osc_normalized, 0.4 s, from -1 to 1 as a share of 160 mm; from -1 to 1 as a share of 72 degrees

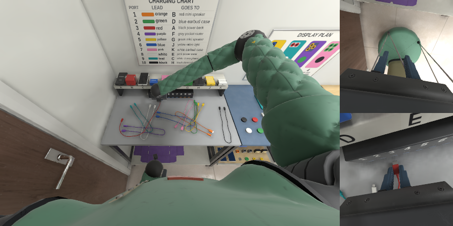R 778 -41 837, 45 -8 -89, -17 -99 0, 15. L 249 40 708, -2 -2 -100, -27 -96 2, 40. Base. Head -9 54. Camera 130 -13 1550, 57 -9 -82, -16 -99 0

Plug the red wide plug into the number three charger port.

[0.016, 0.000, 0.001, -0.001, -0.006, 0.004, 1.00, 0.000, 0.000, 0.000, 0.000, 0.000, 0.000, 0.27, 0.000, 0.000, 0.000, 0.000, 0.000]
